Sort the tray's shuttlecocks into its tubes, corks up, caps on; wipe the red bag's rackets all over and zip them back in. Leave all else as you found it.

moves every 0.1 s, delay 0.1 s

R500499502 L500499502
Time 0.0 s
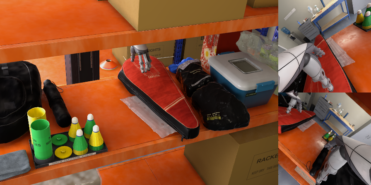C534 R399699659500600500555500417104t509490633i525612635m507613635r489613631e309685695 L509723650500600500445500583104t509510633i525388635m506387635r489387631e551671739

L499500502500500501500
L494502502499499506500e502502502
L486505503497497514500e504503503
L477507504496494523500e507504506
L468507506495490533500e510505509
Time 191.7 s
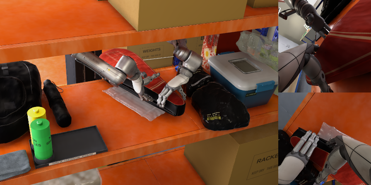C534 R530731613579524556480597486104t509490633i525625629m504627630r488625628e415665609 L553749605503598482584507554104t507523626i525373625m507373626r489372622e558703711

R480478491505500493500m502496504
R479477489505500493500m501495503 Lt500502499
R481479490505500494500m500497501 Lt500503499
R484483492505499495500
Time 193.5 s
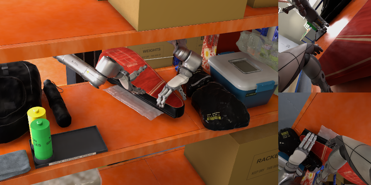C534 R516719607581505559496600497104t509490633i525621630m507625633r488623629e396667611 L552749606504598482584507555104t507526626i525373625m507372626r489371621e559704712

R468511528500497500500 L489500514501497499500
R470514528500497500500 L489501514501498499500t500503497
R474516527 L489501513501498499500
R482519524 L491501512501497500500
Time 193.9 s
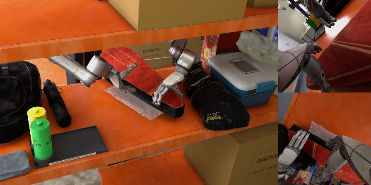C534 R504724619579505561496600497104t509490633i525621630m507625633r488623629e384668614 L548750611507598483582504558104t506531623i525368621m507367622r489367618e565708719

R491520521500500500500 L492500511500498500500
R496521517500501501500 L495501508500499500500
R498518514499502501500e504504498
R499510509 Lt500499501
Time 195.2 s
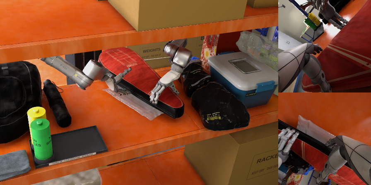C534 R499735629579505561495600497104t509490633i525621630m507625633r488623629e381671614 L545750615508598484580503560104t506529624i525371624m507371625r489370621e568710723

Li500512507m500511507r500511507
Lt499504498i500512506m500511505r500511506
Lt499510494i499512504m500511502r500511504
Li499513503m500511501r500511502
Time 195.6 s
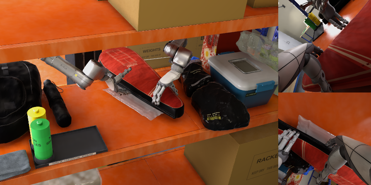C534 R499735629579505561495600497104t509490633i525621630m507625633r488623629e381671614 L545750615508598484580503560104t507523627i525383633m507385635r489384630e568710723

Lt500503498i500512501m500511500r500510500
Li500510500m500511500r500510500
Li500499500m500511500r500510500
Lm500511500r500511500
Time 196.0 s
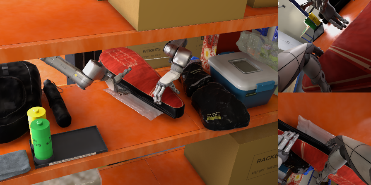C534 R499735629579505560495600497104t509490633i525621630m507625633r488623629e381671614 L545750615508598484580503560104t506534621i525395635m507399635r489398631e568710723

Lm500512500r500511500
Lm500512500r500512500
Lm500512500r500512500
Lm500512500r500512500
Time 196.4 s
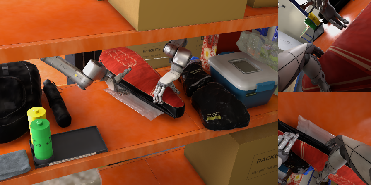C534 R499735629579505560495600497104t509490633i525621630m507625633r488623629e381671614 L545750615508598484580503560104t506534621i525392635m507409636r489408631e568710723

Lm500513499r500499500
Lm500513499
Lt500489506i500506501m500503498r500497499
Lt499473512i499517502m500508497r500502499
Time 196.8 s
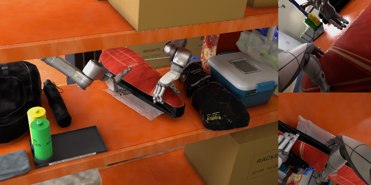C534 R499735629579505560495600497104t509490633i525621630m507625633r488623629e381671614 L545750615508598484580503560104t506534621i525392635m507417636r489411632e568710723

Lt499457514i499527501m499513495r500506499
Lt499454511i499525500m499516495r500507500
Lt501453503i499524496m499523495r500507500
Lt501452500i499525493m500528495r500506500
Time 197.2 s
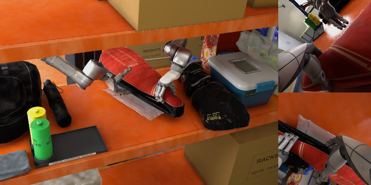C534 R499735629579505561495600497104t509490633i525621630m507625633r488623629e381671614 L545750615508598485580503560073t509508633i524415637m506422634r489415631e568710723

Lt502453498i499521493m500526495r500506499
Lt502458494i499516494m499524494r500506499
Lt501462493i500512496m499522493r500505499
L500499501t501464492r500504500
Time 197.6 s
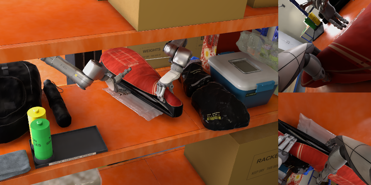C534 R499735629579505561495600497104t509490633i525621630m507625633r488623629e381671614 L545750615508598485580503560038t512487637i523433633m506434636r489423630e568710723

L500498501t501464492i500511496m500521491r500504500
L499497502t505452482i497528492m497527490r500504500
L499497502t505453482i497527492r500504500
L499497502t505457483r500504500
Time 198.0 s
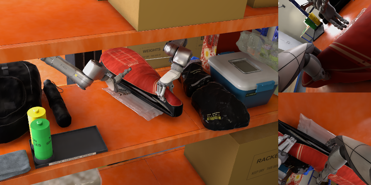C534 R499735629579505560495600497104t509490633i525621630m507625633r488623629e381671614 L545749615508598484580503560026t513481635i524438633m509438637r489427630e568709723

L500497502t503465487i497519492m497520490
L500497502t502474492i499513496m499514493
L500498501t501482495i499508498m499510495
L500497501t500490498i498502500m497505498r500500501
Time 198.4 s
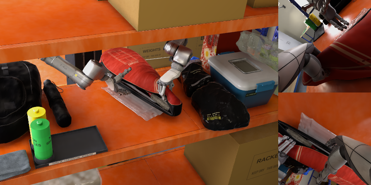C534 R499735629579505560495600497104t509490633i525621630m507625633r488623629e381671614 L545748615508598484580503560008t515473633i526449632m509448635r489431630e568709723

L500497501t500492499i499502500m497505498r500499501
L500496502t500492499i499502500m498505498
L500496502t501490499i499503499r500501500
L500496502t501489499i499503499m500506497r500501500
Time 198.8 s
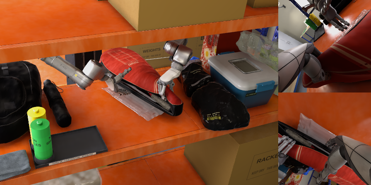C534 R499735629579505560495600497104t509490633i525621630m507625633r488623629e381671614 L545747615508598484580503560025t513485634i525443636m507444638r489430631e568708722

L500496501
L500496501t502485499
L500496501t502480498i499507497m499508496r500502499
L502495499t503474497i498510496m498510495
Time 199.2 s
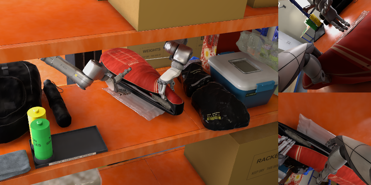C534 R499735629579505561495600497104t509490633i525621630m507625633r488623629e381671614 L545746615508598484580503560032t512491634i525441636m508444638r489430632e568708722

L503495497t504467495i498514495m498511495r500503499
L503495497t504463493i497515494m498512494
L503496497t504465493m499512494
L503496497t502474495i498509496m499509495
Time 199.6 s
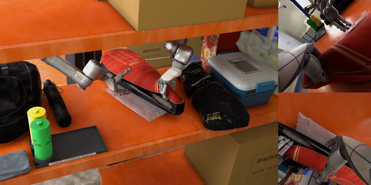C534 R499735629579505561495600497104t509490633i525621630m507625633r488623629e381671614 L546745614508598484580503560020t513483634i525446635m506446637r489432631e567707721

L503497497t501483497i499506498m500507497
L504498498t501487498i499504499m500506497
L504499498t501490498i499502499m500505497r500499500
L503499498t501490499i499503499
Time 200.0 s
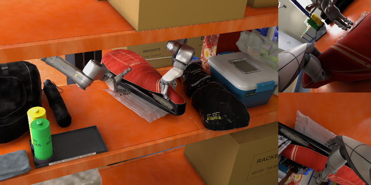C534 R499735629579505560495600497104t509490633i525621630m507625633r488623629e381671614 L548744612508598484580503560020t513482635i525445636m507446637r489432631e566705719

L503498497t501489499i500503499m499506498
L503498497t502488499i500503499m499506498
L502498498t502486499r500500501
Lt502484499i499505498r500501500
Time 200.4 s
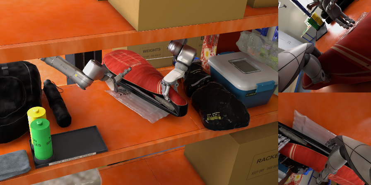C534 R499735629579505560495600497104t509490633i525621630m507625633r488623629e381671614 L549745610507599484580503560032t512490635i525441637m508443638r489430631e564704717

Lt503478498i498508497m499509496
Lt503472497i498511496m499510495r500503499
Lt504464494i497515494m498512493r500504499
L500498502t504461492i496517493m498513493
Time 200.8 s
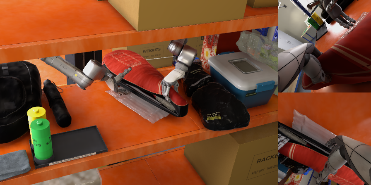C534 R499735629579505561495600497104t509490633i525621630m507625633r488623629e381671614 L549745609508598484580503560028t512488634i525443636m507444638r489431631e564704717

Lt503467493i497513494r500503499
L501498501t502476495i498508496m500509495
Lt501484497i500505498m500507497
Lt501488498i500503499m500505498r500500501
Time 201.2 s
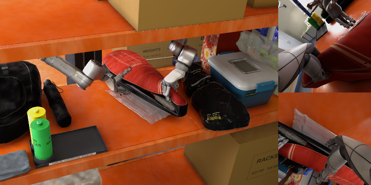C534 R499735629579505560495600497104t509490633i525621630m507625633r488623629e381671614 L550745609508598484580503560016t514479634i524447634m507447636r489434631e564704717

Lt501490499i500502500
Lt501490499i500502499m499505497
Lt501489499i499503499m499506497
Lt502488499i499503499m499506497r500502499
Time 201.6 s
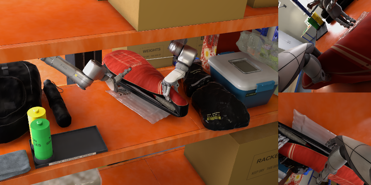C534 R499735629579505560495600497104t509490633i525621630m507625633r488623629e381671615 L550745609508598484580503560028t512488635i525443636m507444637r489432632e564704717

Lt502487499
Lt502481499i499506498m499507497
Lt503475498i498510497m499509496r500503499
R501499501 Lt504467496i498513495m499511495
R507500499 L500498502499502500500t504465494i497515494m499512494r500504499
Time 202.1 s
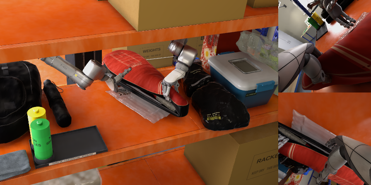C534 R499735629579505560495600497104t509490633i525621630m507625633r488623629e381671614 L550745609508598484580503560031t512490635i525442636m507444637r489433632e564704717

R514500497 L500498502499504500500t503470495i498511495m499510495
R518500497 L500499502500505500500t502479496i498507497m499508496r500502499
R518500499500501500500 L499498502500506500500t501485498i499504498m499506497
R514500506500503500500 L499498502500506500500t501488498i499503499m499505497r500501500
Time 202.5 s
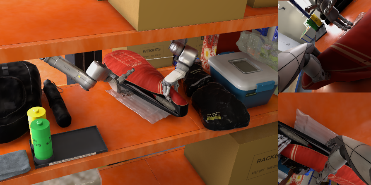C534 R504736628579505561495600497104t509490633i525621630m507625633r488623629e385672613 L550745609507598484582503557019t513482634i524446635m507446637r489435631e563704716

R510499513499504500500 L499497502499506500500t501489499i500503499m499505498r499500500
R508498516499504500500 L499498503499505500500t501489499i500503499
R508498517500503500500m499499501 L500498503500505500500t502488499m500506497r500501500
R508499516500503500500m498498501 L500498502500506500500t502484499i499505498
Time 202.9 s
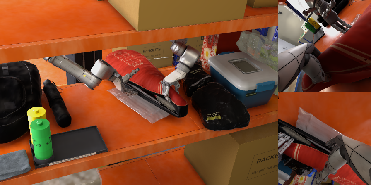C534 R509736631582506557495600497104t509490633i525621630m507625633r488623629e389672612 L550745609506598483587504550029t512489635i525442636m507444638r488434632e561703714

R508499516500504500500m498497502 L499498501499506500500t502479498i498508497m499508496
R508499516500504500500m498497502 L499498502500505500500t503472497i498511496m498509496r500503499
R507499517500503500500m500498501e511497498 L500498503500505500500t504467495i497513495m498511495r500504499
R507499516500503500500m501499500e511496498 L500498502500505500500t504466494i497513495
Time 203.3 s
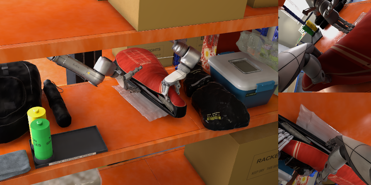C534 R513736636585506553495600497104t509490633i525621630m505624635r488623629e392671611 L550745609504598483590504543029t512490634i525443636m507445637r489434632e559701712

R506498514500503500500m502501498e511497499 L499498502500505500500t503471495i498510496r500503499
R498494503m501501497e500498501 L499498502500503500500t502477496i499507497m500507496
R490491492m500502498e489497503 Lt502483497i500504498m500505497
R488487482m499501499 Lt501486498i500502499m500504498r500501500
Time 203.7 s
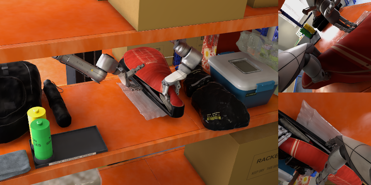C534 R515735640587506550495600497104t509490633i525621630m507624633r488623629e394669611 L550745609503598483593503537019t513483634i524447634m506448636r489436631e556700709

R492486477500500501500m499500501 Lt501488498i500502499m500504498
R499486472499500502500 Lt501488499i500502499r500501500
R505485468498500502500 Lt502486499m500505498
R508484465498500502500m500500501 Lt502480498i499506498m499507497r500502499
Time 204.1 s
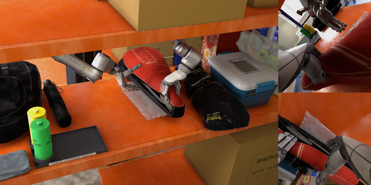C534 R511730631587507550493600497104t509490633i525621630m506625633r488623629e389666613 L550745609503598483593503537029t512489634i525443635m507445637r489435632e556699709

R507484466498500502500 Lt503473497i498510497m499508496r500503499
R506486470499500502500 Lt504467495i497513495m499510495r500504499
R505488477499500502500 Lt504466494i497514494m499511494
R503493488 Lt503470495i498511496m499510495
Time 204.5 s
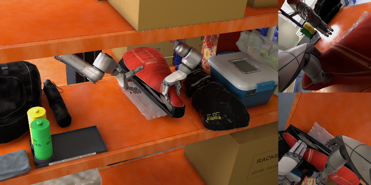C534 R513724616586511550490599495104t509490633i525621630m506625634r488623629e391664612 L550745609503598483593503537025t512487634i525444635m507446637r489436632e556699709

R501496497 Lt502477496i499507497m499507496
R500498501 Lt502483497i499504498m499506497
Lt501486498i499503499m499505497
Lt501488499i499502500m500505498r500502499
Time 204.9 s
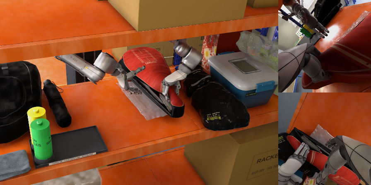C534 R514723612586512550489599495104t509490633i525621630m506625634r488623629e393664612 L550745609503598483593503537020t513483634i525446634m506447636r489437632e556699709

Lt501488499i499502500m500505498
Lt502488499i499503499m500505498r500502499
Lt502487499r500502499
L499498503t502485499
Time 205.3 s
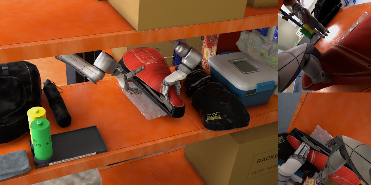C534 R514723612586512549489599495104t509490633i525621630m506625634r488623629e393664612 L550745609503598483593503537031t512490634i525441637m507445637r489436632e556699709

Lt503480499i499507498m499506497
Lt503474497i498510496m499508496r500503499
Ri501510495m500514495r498513493 Lt504466496i497514495m499510495r500504499
Ri502517491m499519492r495518490 Lt504465494i497514494
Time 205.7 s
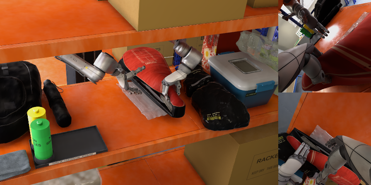C534 R514723612586512549489599495104t509490633i525621630m506625634r488623629e393664612 L550745609503598483593503537031t512491634i525442636m507445637r489436632e556700709

Ri502516491m499519491r495517490 Lt503468495
Ri502513491m499518489r496516488 Lt502475496i499508497m499508496r500503499
Ri501509492m499514490r498515487 Lt502482497i499504498m499506497
Ri501509492m499511492r498512489 Lt501486498i499502499m499505497r500502499
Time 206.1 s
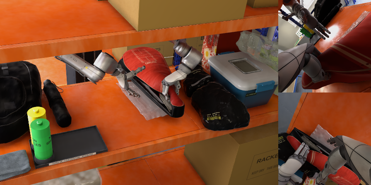C534 R514723612586512549489599495104t509490633i527639620m505648624r483644617e393664612 L550745609503598483593503537019t513482634i524447634m507447636r489437632e556700709

Ri501509491m500507495 Lt501488499i499501500m500504498
Ri501510490m500505496 Lt501489499
Rm500505496r500501499 Lt502488499i500503499m500505498r500502499
Rm500505496 Lt502487499m499505498
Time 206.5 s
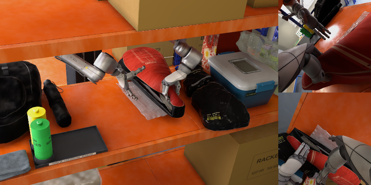C534 R514723612586512549489599495104t509490633i528651609m505660615r481656606e393664612 L550745609503598483593503537029t512489635i525441637m507446637r489436632e556700709

Rm500504497 Lr500502499
Lt502481499i499506498m499506497
Lt503475498i498509497m499508496r500503499
R503498502 Lt504467496i497513495m499510495r500504499
R512494505501500498500 L500497502t504464494i497514494m499510494r500504498
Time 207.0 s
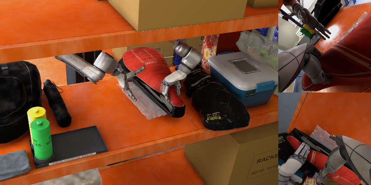C534 R514723612586512549489599495104t509490633i529655605m505666610r481657605e393664612 L550745609503598483593503537032t512492634i525442636m507445637r489436632e556700709

R522491508502500496500e518503496 L500495502t503468495i498512495
R527489509503500495500 L499494502t502476496i499508497m499508496r500503499
R529488509503501495500 L499495503t502483497i499504498m499506497r500501500
R529488510503501495500 L499495503t501486498i499503499m499505498
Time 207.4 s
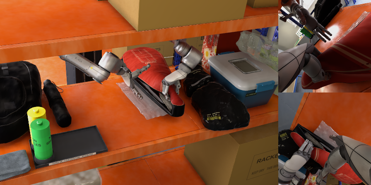C534 R522720614586507550494600497104t509490633i529655605m505666610r481657605e398664611 L550744609503598483593503537019t513483634i524447634m507447636r489438631e556699709

R527490510503500495500 L499495502t501488499i500502500m499505498
R522497509 Lt501488499i500502500m500504498
R517505509 Lt502488499
R513509509499501501500 Li499504498r500502499
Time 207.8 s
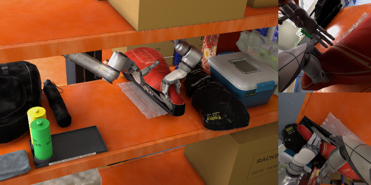C534 R533716617587500550500600501104t509490633i529655605m505666610r481657605e406668609 L550743609503598483593503537029t512489635i525442637m507445637r488436632e556698709

R512512509498501502500
R511512509498500502500 Lt503480499i499507498m499506497
R510512508499500502500 L500498503t503473498i498510497m499508496r500503499
R508513506 Lt504465495i497515494m498511495r500504498
